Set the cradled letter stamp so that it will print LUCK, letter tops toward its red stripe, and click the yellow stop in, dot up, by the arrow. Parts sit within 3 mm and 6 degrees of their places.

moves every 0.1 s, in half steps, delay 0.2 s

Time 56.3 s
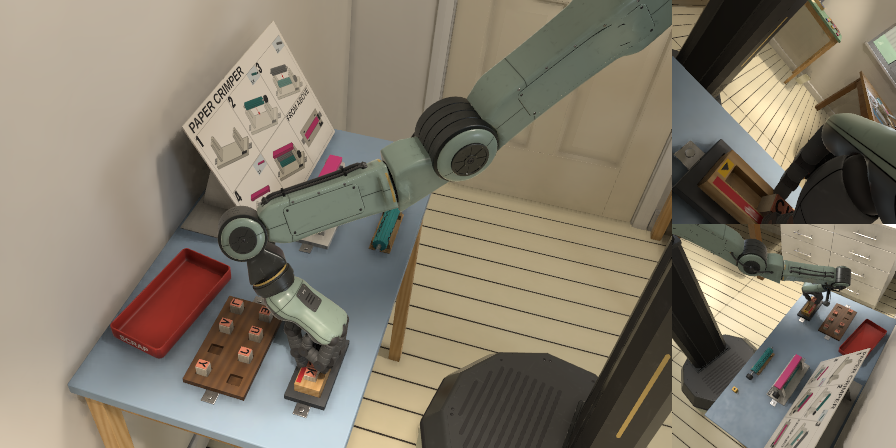C544 R496735413494598479595500470008t521536649i522572651m508554576r487552568e547651453

Rt500495500i499507500m500500502r500499502
Rt499492499i498511499r500498506
Rt499495500i498511499m500499508r500497508
Rt499499500i499503500m500500507r500498508
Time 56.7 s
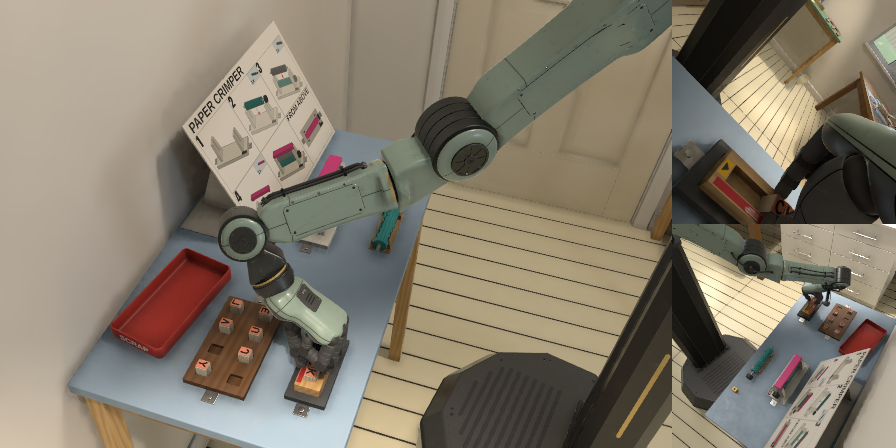C544 R496735413494598479595500470011t521534649i522575650m508554576r487552568e547651453

Rt499502500m500500507r500499505
Ri500497500m500500506r500500503
Ri500498500m500499504r500500502
Rm499500502
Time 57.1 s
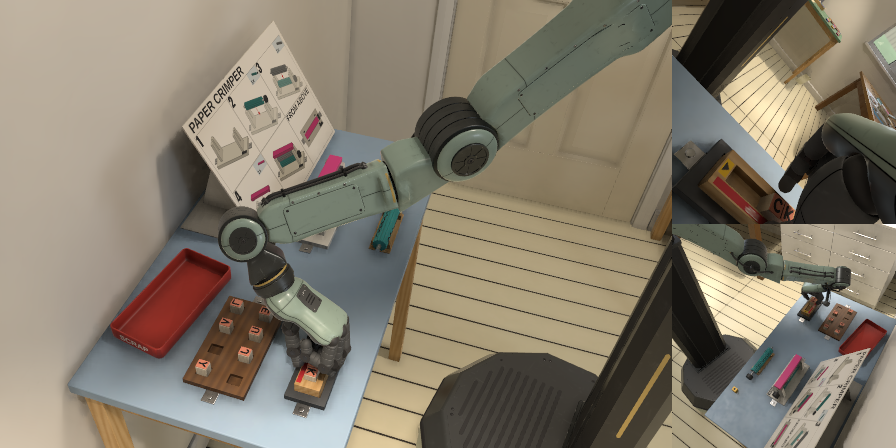C544 R496735413494598479595500470019t520530649i520583650m508553585r487549578e547651453

R497490500500508500500m499500501
R495476504500522500500
R490472510503544500500m500500501
R485478514504564498500
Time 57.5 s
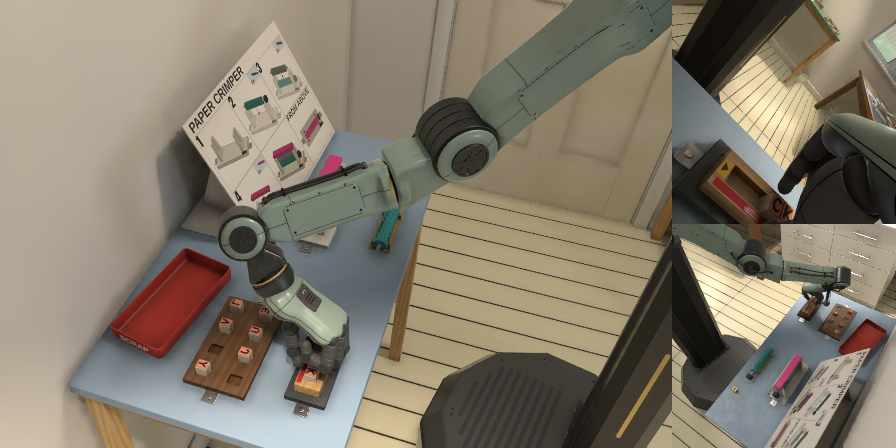C544 R496735413493598479595500468017t519531648i520582650m508552588r487549579e547652453

R481486516504578495500
R476494515504586495500
R475498516504588495500
R475500516501588496500
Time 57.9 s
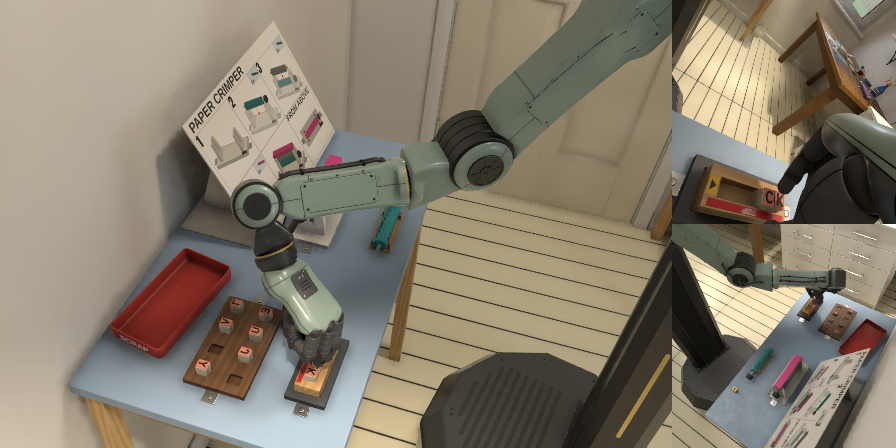C544 R492730416487598487571500430017t519531648i520582650m508552589r487549580e557662460

R475500516500588497500
R475500516501586496500
R475500516499582494500
R476500515498578496500
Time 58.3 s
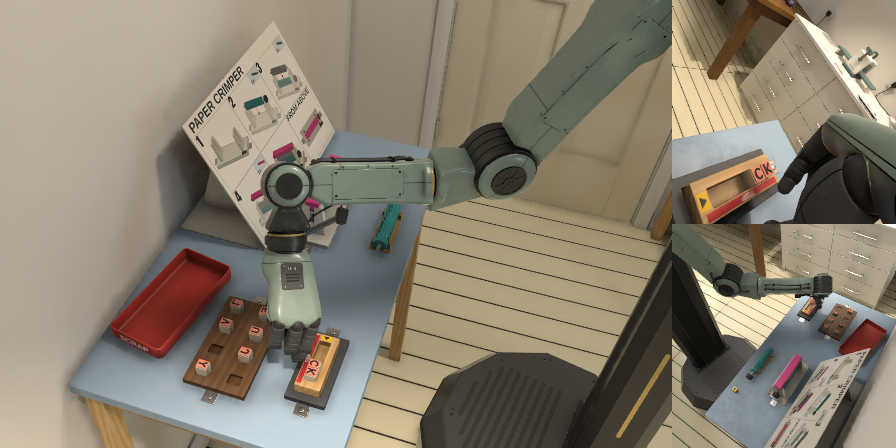C544 R487729420487599498512500401017t519531648i520582650m508552589r487549580e570671466

R478500513498574499500
R479500514498570499500
R479500514498566499500
R479500514498564499500
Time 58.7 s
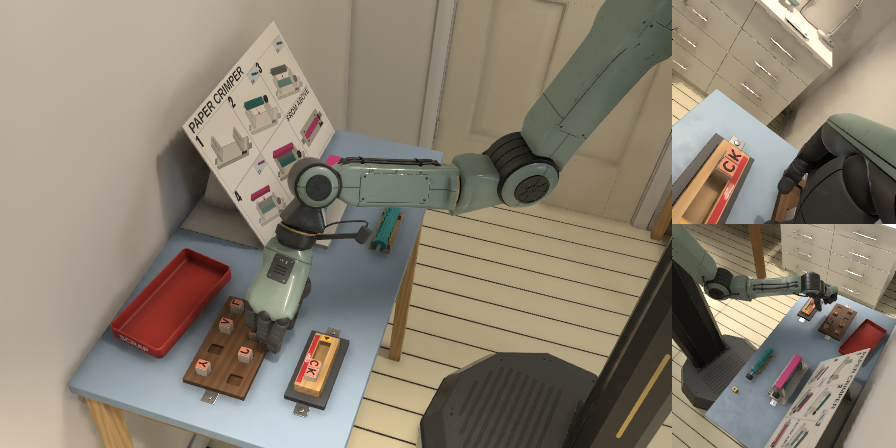C544 R482729424492600504455500411017t519531648i520582650m508552589r487549580e580676467

R480502513498564499500
R480502513498564499500
R482500514497564500500
R482500514497562500500
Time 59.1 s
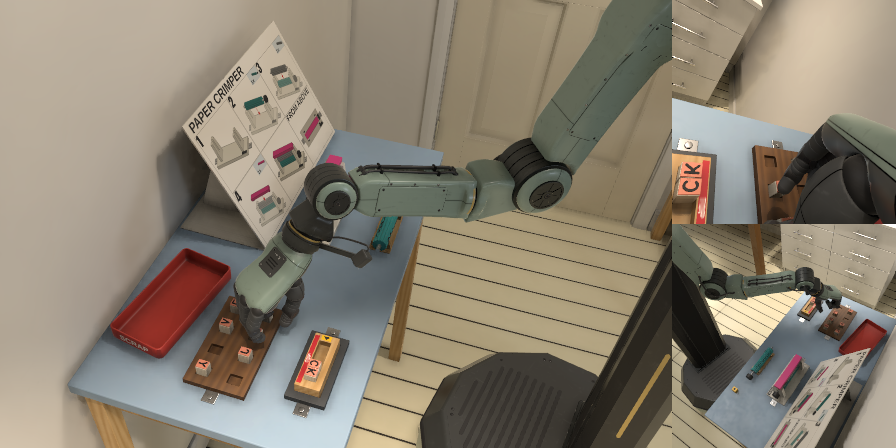C544 R478729427497600505418500443017t519531648i520582650m508552589r487549580e585678466

R482502514497560500500
R480502513497562500500
R479502514497564500500
R483500512499554502500
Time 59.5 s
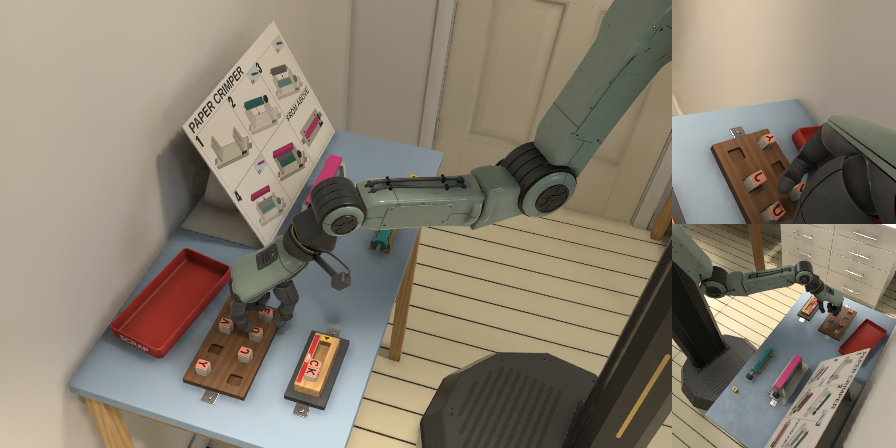C544 R474730430500600502401500487017t519531648i520582650m508552589r487549580e585678463

R488500509500538503500
R495500504502522501500
R499500502
hold
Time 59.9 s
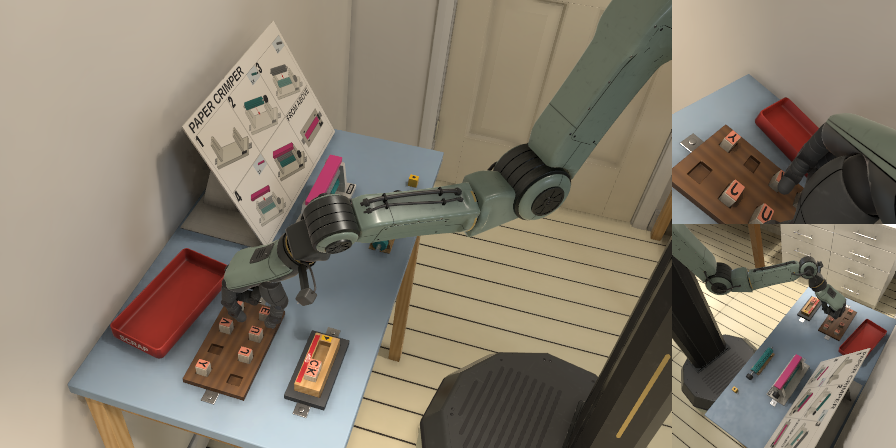C544 R471730432500600499404500527017t519531648i520582650m508552589r487549580e581676460

hold
R500512500
R500524500
R500532500
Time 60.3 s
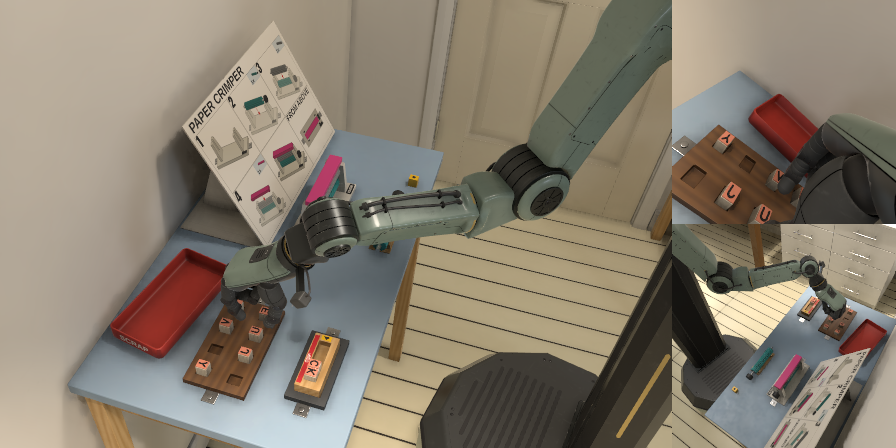C544 R471730432500600500405500530017t519531648i520582650m508552589r487549580e581676459

R500534500
R500526500
R500516500
R500508500
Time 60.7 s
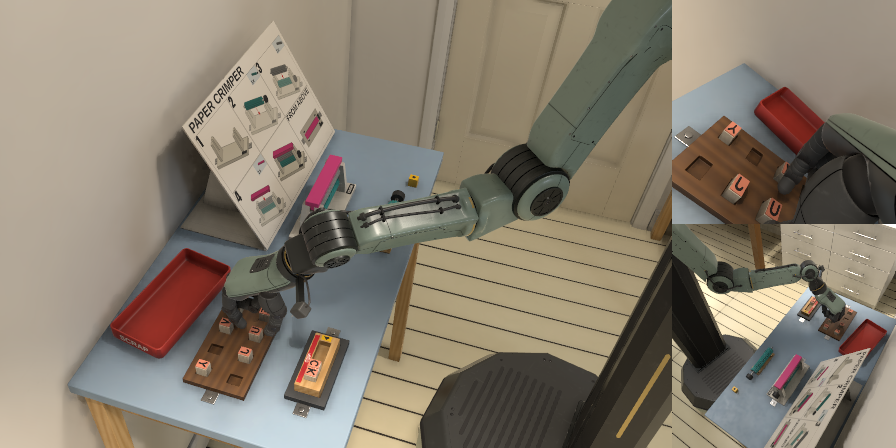C544 R471737432500600500405500530017t519531648i520582650m508552589r487549580e581676459

hold
hold
Rt500501500i500498500
Rt500504500i500495500
Ri500494500
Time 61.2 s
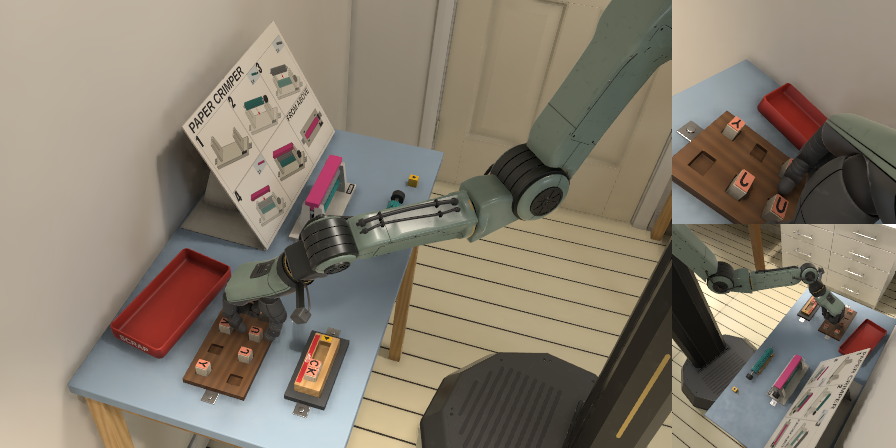C544 R470739432500600500405500530017t519531648i520582650m508552589r487549580e580676459

Rt500504500i501494500
Rt500504500i501494500
Ri501494500
Rt500503500i501494500
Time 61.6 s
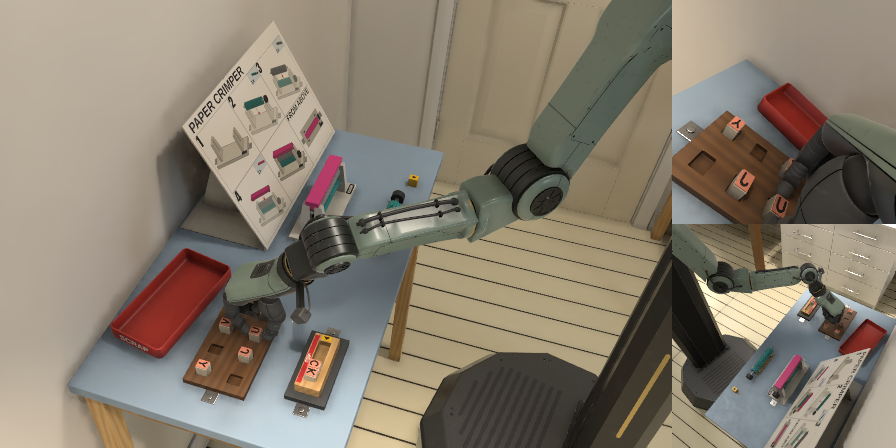C544 R470739432500600500405500530009t520535648i521575650m508552589r487549580e581676459

Ri500496498
Rt500508498i501491497m500500497r500500497
Rt501514496i502486495m500500496r500500496
Rt501515495
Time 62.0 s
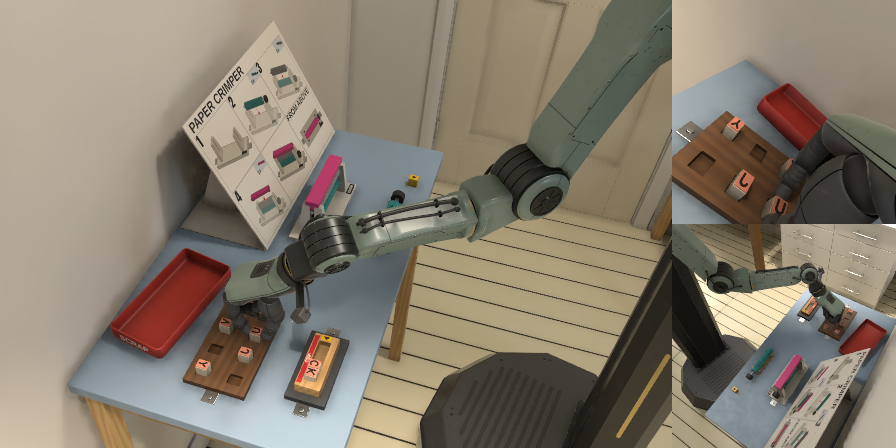C544 R470739432500600500405500530007t520536649i521572650m508552589r487549579e580676459

R502490501t502516495i503485495m500500496r500500497
R506478499m500500496r500500497
R525460486t501514496i502484495m500500496r500500497
R551450476500502500500m500500496r500501497
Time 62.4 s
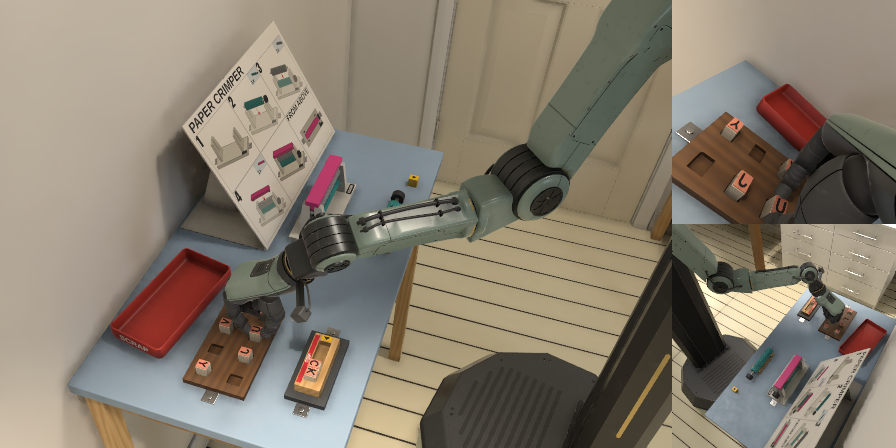C544 R471737433500600500405500530005t520538648i522571650m508553584r487549575e581676459

R574466465500504500500
R586490459500504497500t502515496m500500497r500501497
R583504460500504497500m500500497r500501497
R571508463
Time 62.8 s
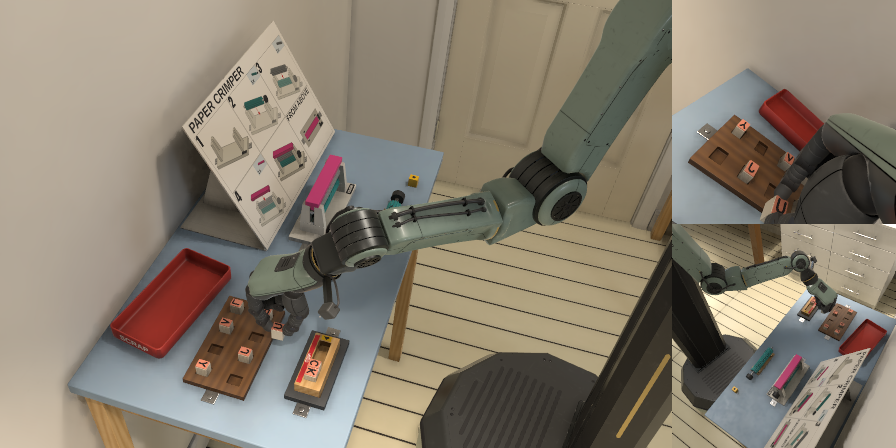C544 R483729426499600500405499531005t519538648i521571650m508553580r487550571e588679460

R553508470m500501498r500501498
R533506480
R516504489
hold
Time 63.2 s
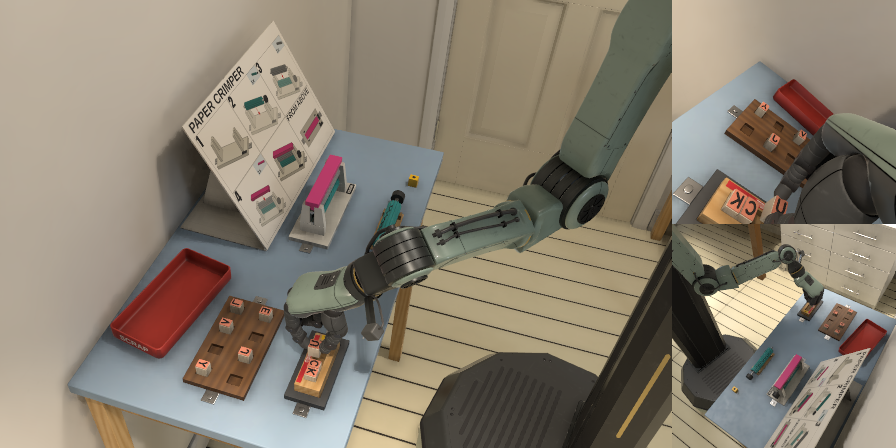C544 R497730419499600500406500533006t519538648i521571650m508554577r487551568e598682461

R500502500
hold
R500500500500502500500
R498502499500504500500
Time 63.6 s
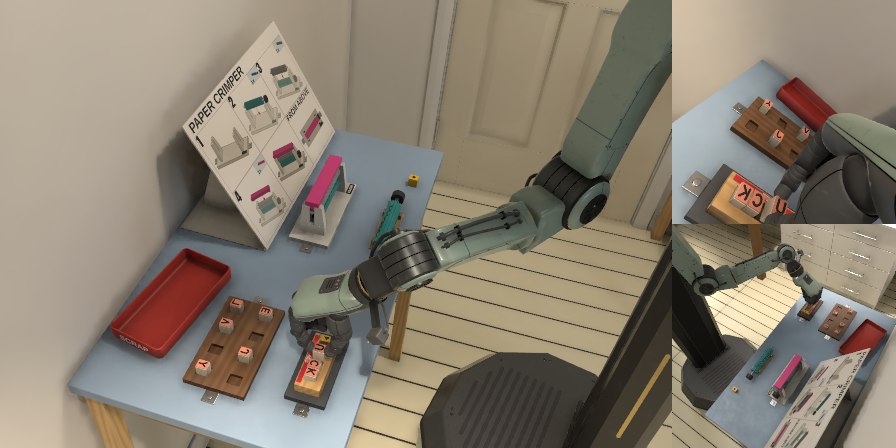C544 R498731418500600500406500533006t519538648i521571650m508554576r487551567e599682461

R495504496500506500500
R495506496
R498506499
R500506500
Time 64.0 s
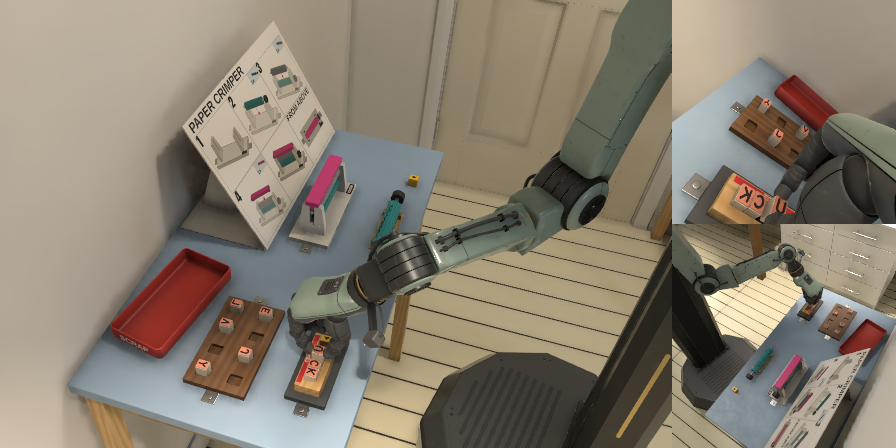C544 R497732418500600500407500536006t519538648i521571650m508554576r487551567e598681460

R500508500
R500510500
R500508500t503515496r500501500
R500508500
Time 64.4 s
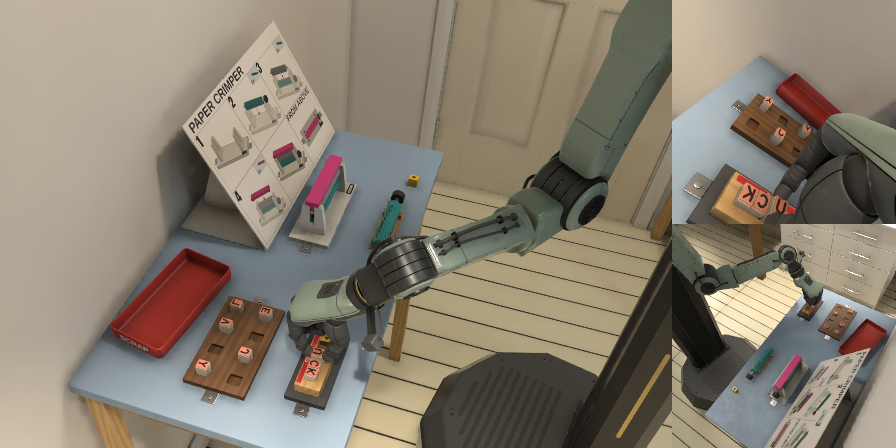C544 R497734418500600500407500536006t519538648i521571650m508554576r487551567e598681460

R500506497
R500504497
R500502497
hold
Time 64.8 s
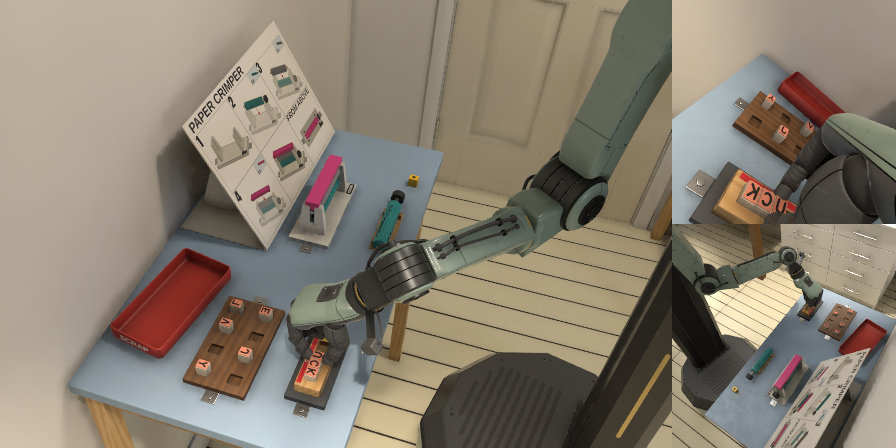C544 R497735417500600500407500536006t519538648i521571650m508554576r487552567e598681459

hold
Rt502512497i502489496
Rt501504499i501496499
Rt500499500i500501500
hold
